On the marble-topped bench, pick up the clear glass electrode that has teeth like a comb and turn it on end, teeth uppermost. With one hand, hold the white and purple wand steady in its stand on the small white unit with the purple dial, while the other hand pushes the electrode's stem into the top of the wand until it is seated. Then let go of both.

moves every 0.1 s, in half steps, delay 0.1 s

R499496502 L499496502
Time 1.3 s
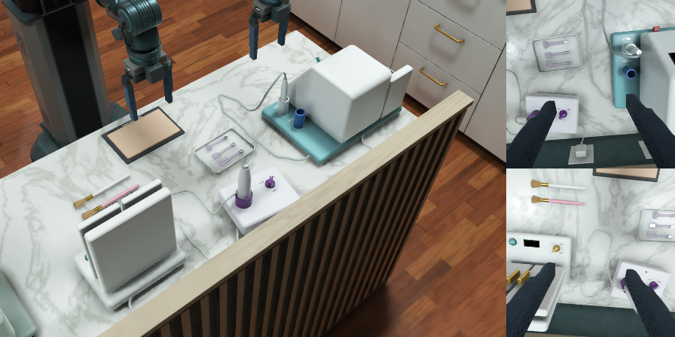C550 R456726481500600500577500564080e439663501 L521726534500600500578500563080e505663554

R500496503502504497500 L497496500500496500500
R503496502506508492500 L494496498500488500500
R507494501510516487500 L490496497500480500500
R510492500515522481500 L487496494500474500500
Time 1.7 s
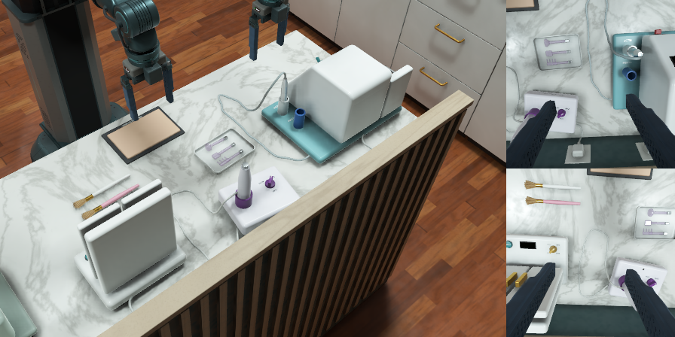C550 R457726481504600503580495560080e438663499 L520726533500600501574500567080e504663554

R513488500517526478500 L485496493500468500500
R513486500519526479500 L485496493500466500500
R513482500519526479500 L485496493498468499500
R513478500517526478500 L485496493498468499500
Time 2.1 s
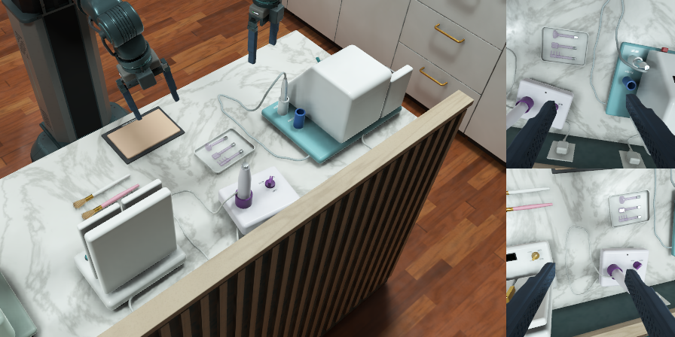C550 R460724481520597514587476542080e432663493 L517726531500600501556499583080e502663552

R513476500517526478500 L485496493500468500500
R513472500519528479500 L485496493500468500500
R513470500519528479500 L485496493500468500500
R511468499517526478500 L485496493500466500500
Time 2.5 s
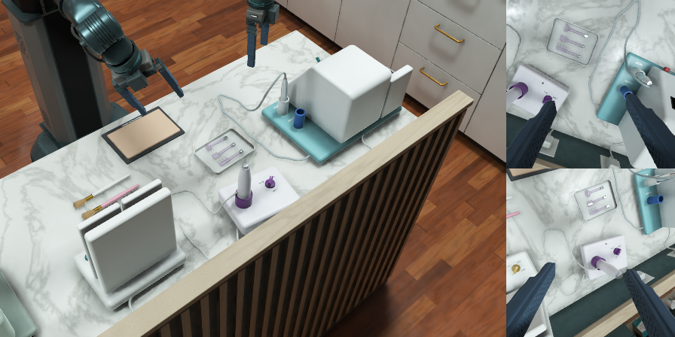C550 R463719480539590521588457519080e425663489 L514726529500600500535499594080e499663551

R512464497517526478500 L487496494499466502500
R514462498517526478500 L485496493499468502500
R514460498517526478500 L486496492500468500500
R512460497517526478500 L485496493500468500500
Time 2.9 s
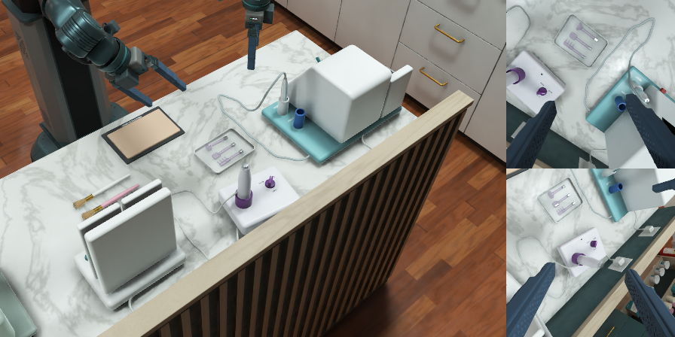C550 R466713480557579523582443496080e417663487 L511726527500600500510500599080e497663550

R514458496517526478500 L485496493500468500500
R512456497517526478500 L487496494500468500500
R511454496517526478500 L487496494500468500500
R512452494517526478500 L485496493498468499500
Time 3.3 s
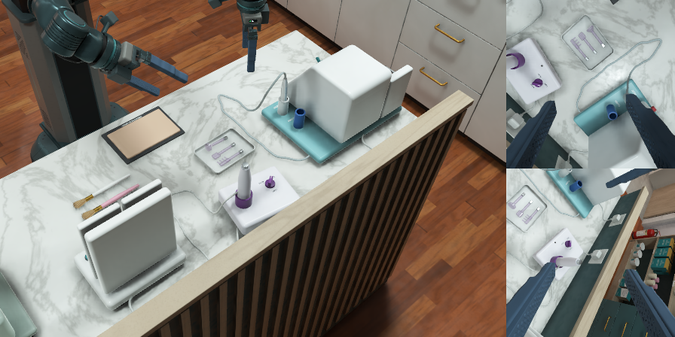C550 R469704478573566520569433472080e411663488 L508726526500600501486499599080e494663548

R512452494517528478500 L485496493498468499500
R511452496519528479500 L485496493500468500500
R511450496519526479500 L485496493500468500500
R511450493517526478500 L487496494499466502500
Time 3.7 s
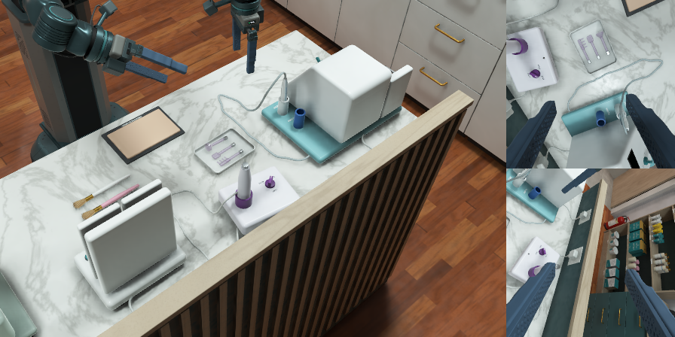C550 R471695477585551512550429450080e406663491 L505726524500600500462500592080e492663546

R509450492517526478500 L487496494499466502500
R511450493517526478500 L487496494500468500500
R509456495515524481500 L488496493500472500500
R505466497511518486500 L491496495500480500500
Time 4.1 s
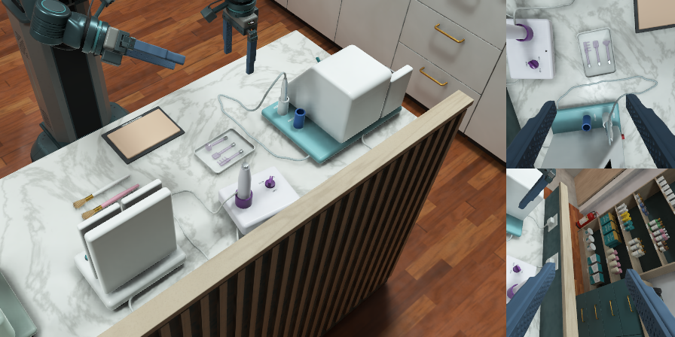C550 R474686475593536500527431433080e403663496 L503726522500600500440500580080e489663545

R503478500507512491500 L494496498500488500500
hold
R499494502
hold
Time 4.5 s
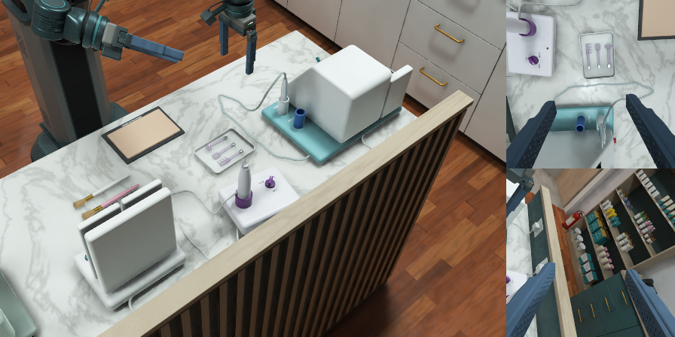C550 R475683474595531495518433428080e403663500 L502726521500600500434500575080e488663544

hold
L498496503
hold
R498494506
hold
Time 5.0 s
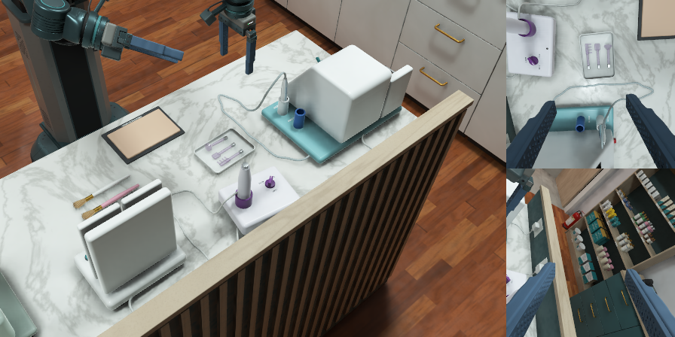C550 R474683474595531495518433428080e403663499 L501726521500600500434500575080e488663544

hold
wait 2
R500500503 L499502502
R500508503e501514498 L499510502e501514498
R499518502e501522498 L500518503e501522498
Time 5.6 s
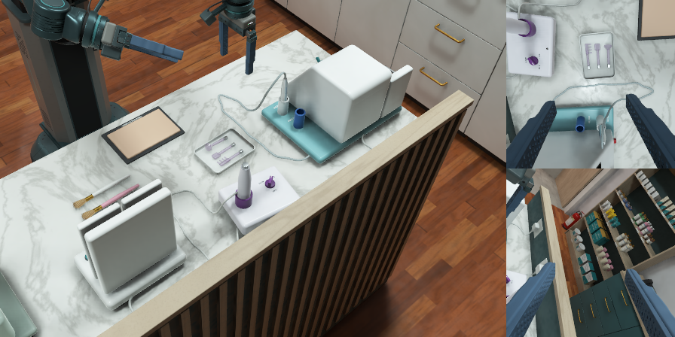C550 R474683474595531495518433428080e402663500 L501726521500600500434500575080e488663544

R498526503e500530497 L500526503e503530500
R498534503e501536498 L499536502e501536498
R499542502e501542498 L499544502e501542498
R499550502e502544497 L499550502e500544500
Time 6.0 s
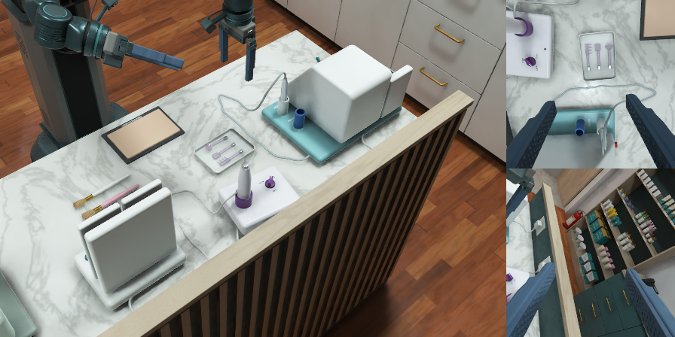C550 R474689474595531495518433428080e402669500 L501732521500600500434500575080e488669544

R500552503e504544498 L500554503e500544500
R499548504e504544498 L500554503e500544500
R499546504e501544498 L499554502e500544500
R499544502e501544498 L499554502e500544500
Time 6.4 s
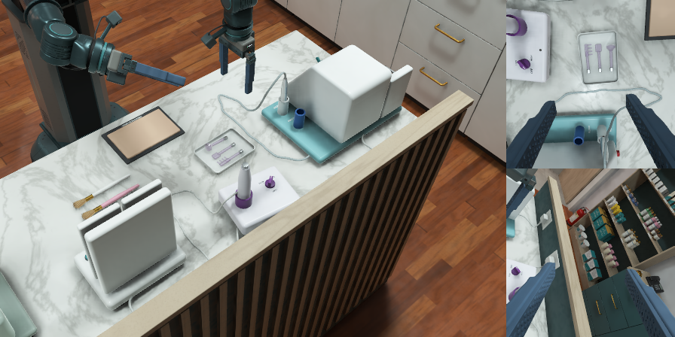C550 R474700474594533495519433428080e403679500 L502742521500600500434500575080e488679544

R499544502e502544497 L499552502e500544500
R499544502e501544498 L499552502e500544500
R499546502e501544498 L498556503e500544500
R499546502e502544497 L498556503e500544500
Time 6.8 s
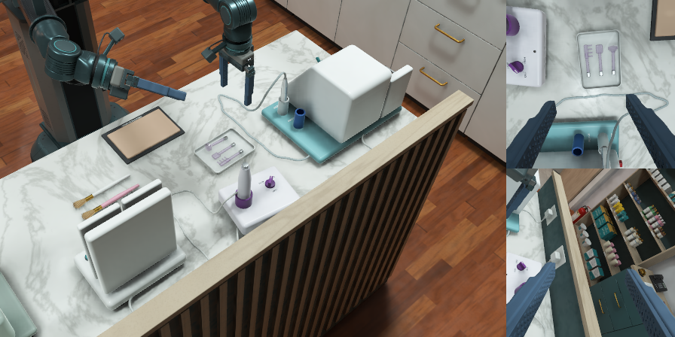C550 R474710474594532495519433428080e403689500 L502752521500600500434500575080e488689544

R499546504e501544498 L500554503e501544498
R499546504e501544498 L500556503e501544498
R500544503e501544498 L499554502e501544498
R499544502e502544497 L499554502e501544498
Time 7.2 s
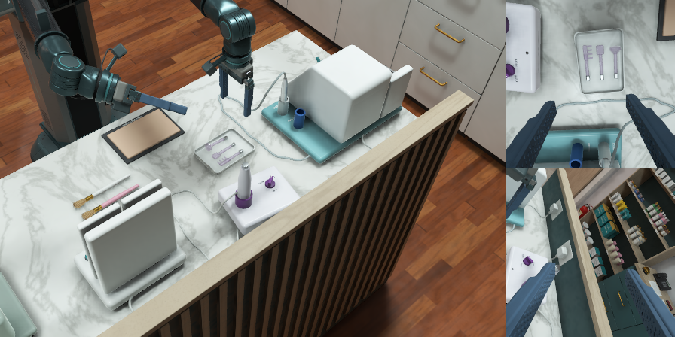C550 R474720474594533495519433428080e403699500 L502762521500600500434500575080e488699544

R499544502e501544498 L499554502e501544498
R499542502e500544497 L500552503e501544498
R499544502e501544498 L499554502e501544498
R499546502e501544498 L499554502e501544498
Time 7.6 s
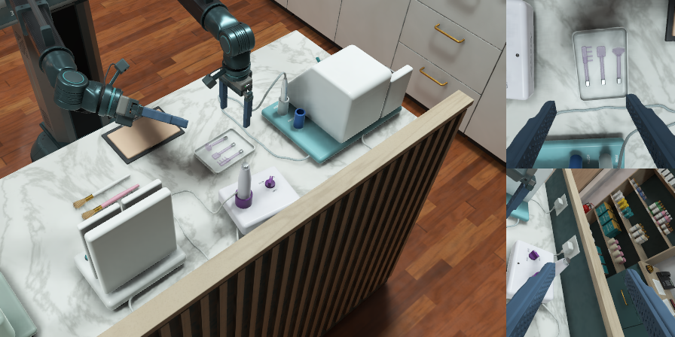C550 R474730474594532495519433428080e403709500 L501772521500600500434500575080e488709544

R499546502e501544498 L499554502e501544498
R500546503e501544498 L500554503e501544498
R500544503e501544498 L500552503e501544498
R499542502e501544498 L499552502e501544498
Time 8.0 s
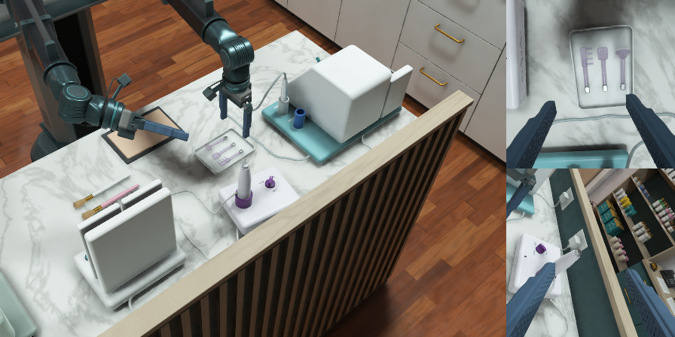C550 R474740474594533495519433428080e403719500 L501782521500600500434500575080e488719544

R498542503e500544497 L499550502e501544498
R498538503e498544499 L499546502e501544498
R500530503e498540499 L499536502e501540498
R499520502e500528497 L499524502e501528498
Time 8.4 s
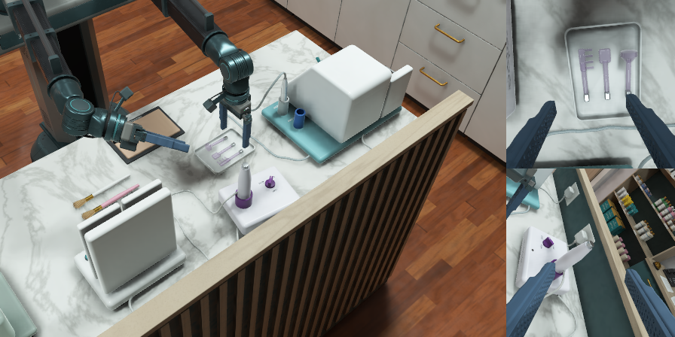C550 R474750474595532495519433428080e402729500 L501792521500600500434500575080e488729544

R499508502e501514498 L499510502e501514498
hold
hold
hold
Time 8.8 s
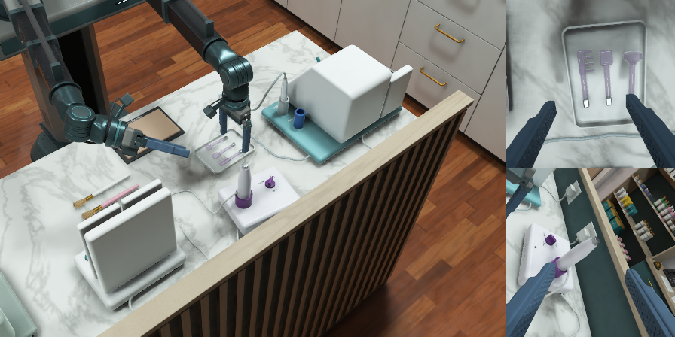C550 R474753474595531495518433428080e402733500 L501796521500600500434500575080e488733544

hold
L500498500500498500460
L500498500500498500460
L500498500500500500460
L501496498
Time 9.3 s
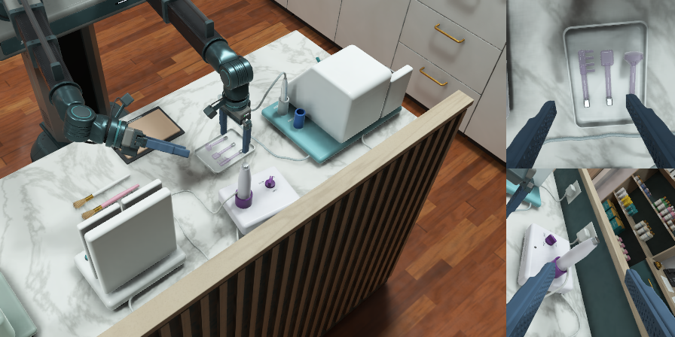C550 R474753474595531495518433428080e402733500 L501796521500600500434500575080e488733544

hold
L501498498498500499460
L500496500498500499467
L500496500
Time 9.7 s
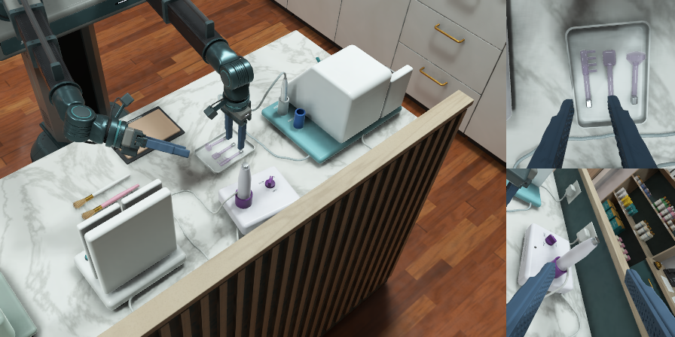C550 R474753474595531495518433428080e402733500 L502796520500600500434500575031e488733543

hold
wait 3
R500498503 L499498502
R500506503e501512498 L499508502e501512498
R499522502e501528498 L499524502e501528498
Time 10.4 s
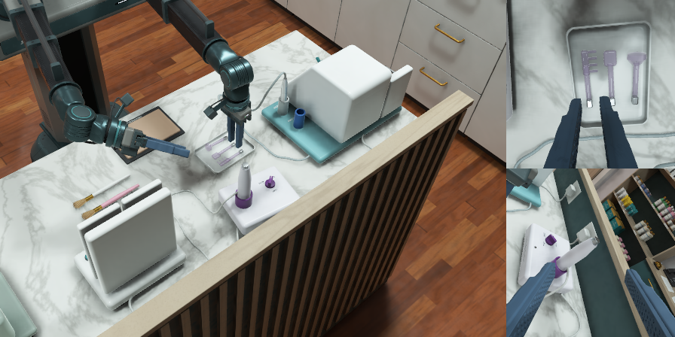C550 R474753474595531495518433428080e402733500 L502796520500600500434500575020e488733543

R499538502e500540497 L499538502e501540498
R499546502e501544498 L499546502e503544500
R499542502e501544498 L499544502e504544498
R499532502e501538498 L499534502e504538498
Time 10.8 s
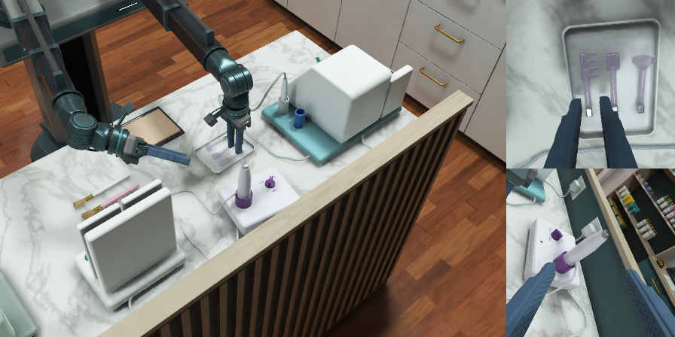C550 R474761474595531495518433428080e402741500 L502804520500600500434500575020e488741543

R499514502e501520498 L499516502e504520498
hold
hold
L499498502
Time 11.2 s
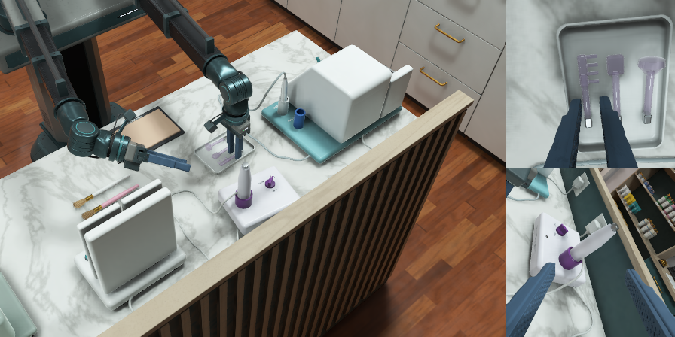C550 R474765474595531495518433428080e402746500 L502809520500600500434500575020e488746543

hold
hold
hold
L502496501500500500480
hold
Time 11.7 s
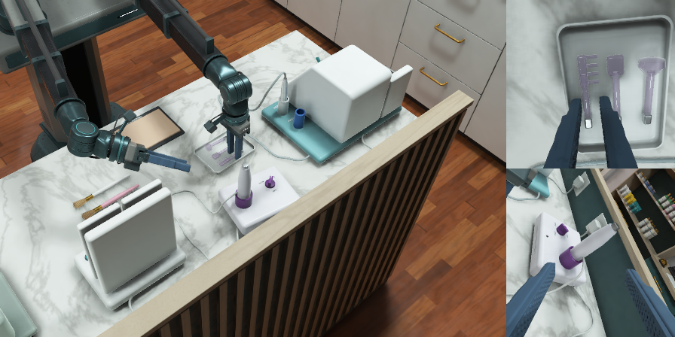C550 R474766474595531495518433428080e402746500 L502809520500600500434500575020e488746543

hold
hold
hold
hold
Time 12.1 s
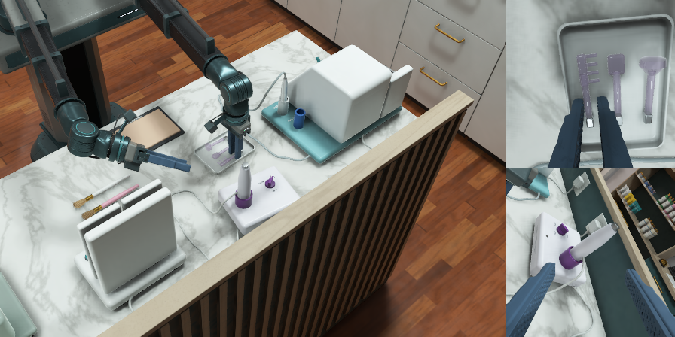C550 R474766474595531495518433428080e402746500 L502809520500600500434500575015e489746543

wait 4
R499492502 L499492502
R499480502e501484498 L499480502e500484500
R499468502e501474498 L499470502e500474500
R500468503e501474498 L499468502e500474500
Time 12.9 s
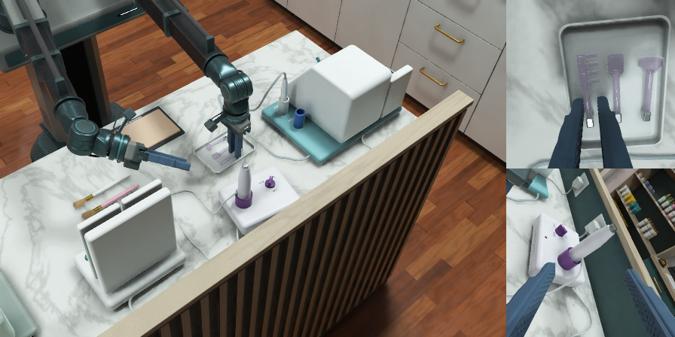C550 R474764474595531495518433428080e402744500 L502807520500600500434500575015e488744543

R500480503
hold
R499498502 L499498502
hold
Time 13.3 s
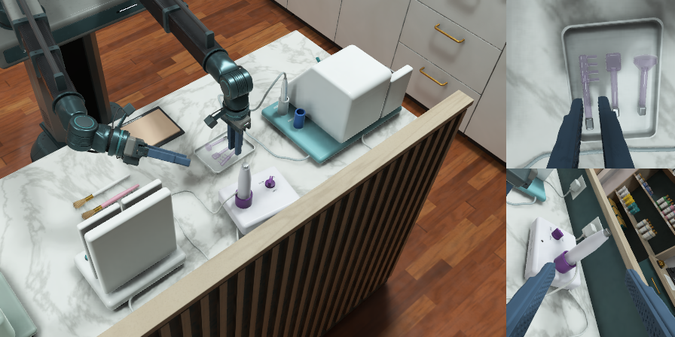C550 R474761474595531495518433428080e402741500 L502804520500600500434500575017e488741543

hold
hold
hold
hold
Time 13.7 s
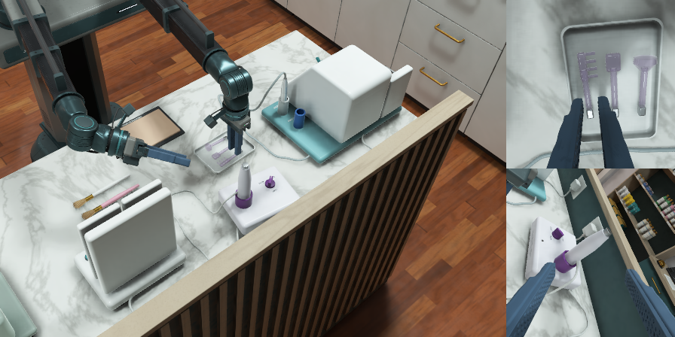C550 R474761474595531495518433428080e402741500 L502804520500600500434500575016e488741543

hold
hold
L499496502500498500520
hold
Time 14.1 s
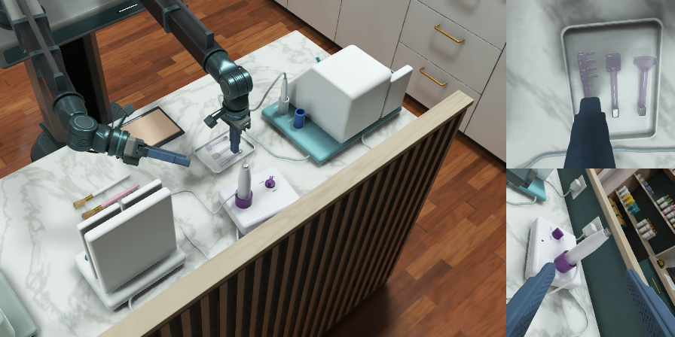C550 R474761474595531495518433428080e402741500 L502804520500600500434500575000e488741543

L499496502500496500500
L497496500
hold
hold
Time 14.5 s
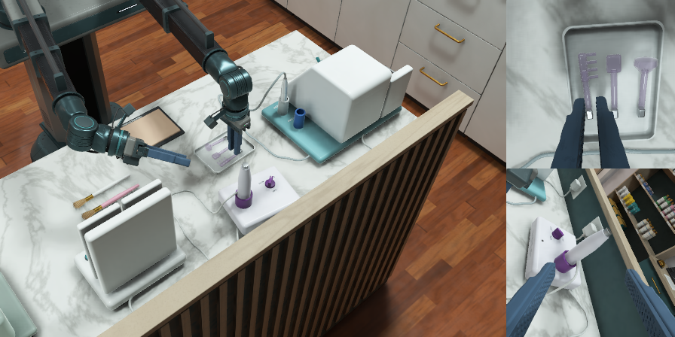C550 R474761474595531495518433428080e402741500 L501804520500600500432500574019e488741543

hold
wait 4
R499504502e501508498 L500504503e503508500
R499516502e501520498 L500516503e503520500
R499524502e501528498 L499524502e503528500
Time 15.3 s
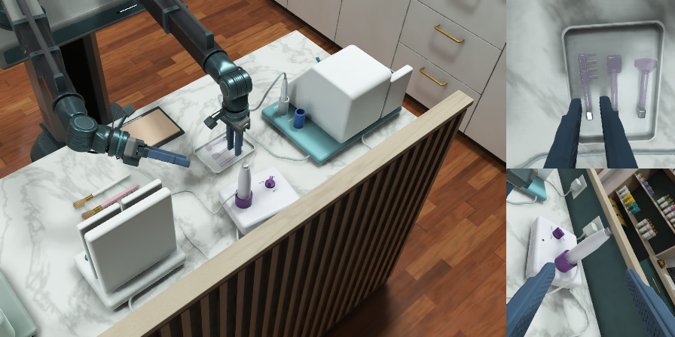C550 R474762474595531495518433428080e402742500 L502805520500600500432500574020e488742543

R499516502e501522498 L499518502e501522498
hold
hold
hold
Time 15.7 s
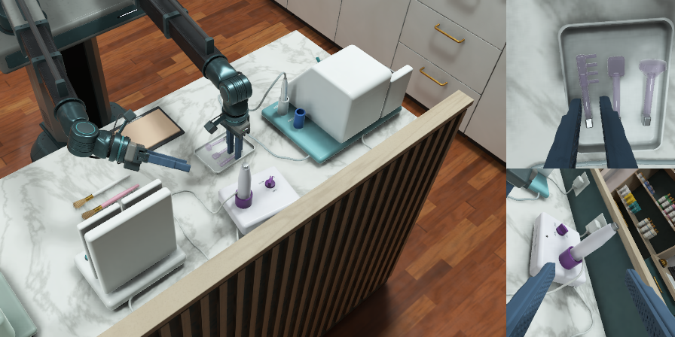C550 R474766474595531495518433428080e402746500 L502809520500600500432500574020e488746543

hold
L499496502500500500480
hold
hold
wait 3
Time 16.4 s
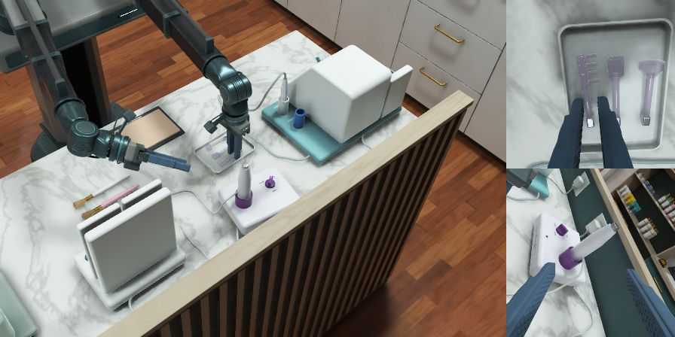C550 R474765474595531495518433428080e402746500 L501809520500600500432500574015e488746543

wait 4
R500488503e501492498 L500488500e503492500
R500476503e501480498 L500476500e503480500
R499466502e501472498 L499468502e503472500
R499472502e501476498 L499472502e503476500
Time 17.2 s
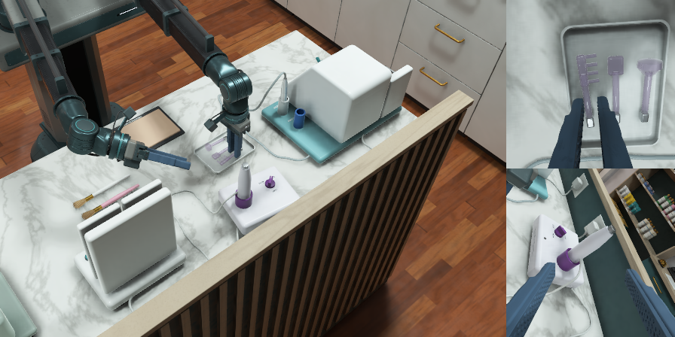C550 R474763474595531495518433428080e402744500 L502806520500600500432500574015e488744543

hold
hold
L500498503
hold
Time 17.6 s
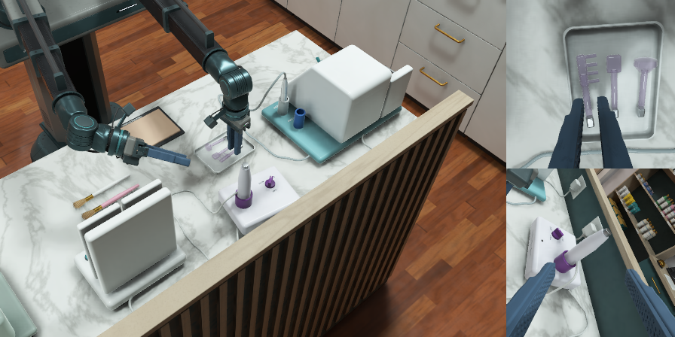C550 R474761474595531495518433428080e402741500 L502804520500600500432500574015e488741543

hold
R499494502506502499495 L498496499492496504500
R499494502513504500491 L498494496484494508500
R500494503520506498500 L499490492477490510500
R500496503524508499486 L500486484470488512500
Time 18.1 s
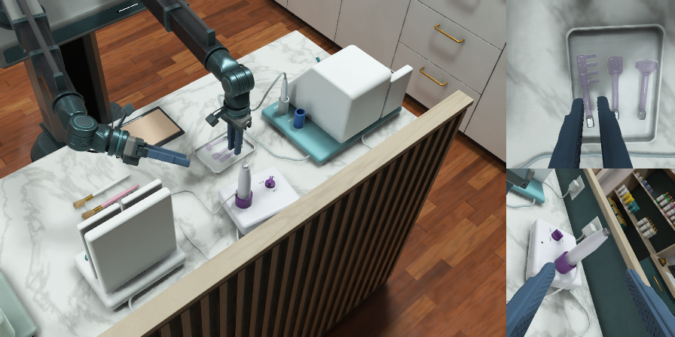C550 R474761474595531495517436425080e402741500 L501804519497600494431502572015e489741545

R499496502527510498500 L502480481466486514500
R498496503527510498488 L502476478466486514500
R498496503528508497500 L504470475466486514500
R500496503530508498496 L505466474466488514500
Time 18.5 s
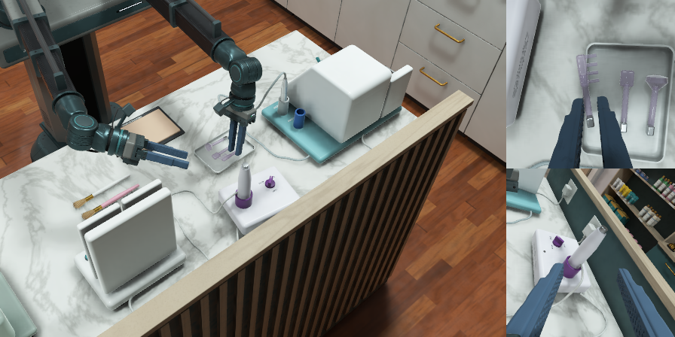C550 R474760474595531495511452413061e402741500 L502801515490595471423511563015e493741555

R502496501528508497500 L507460472466488514500
R500496503527510498495 L505456471465486515500
R499496502527510498500 L506450469466486514500
R498496503527508498500 L508446468466486514500
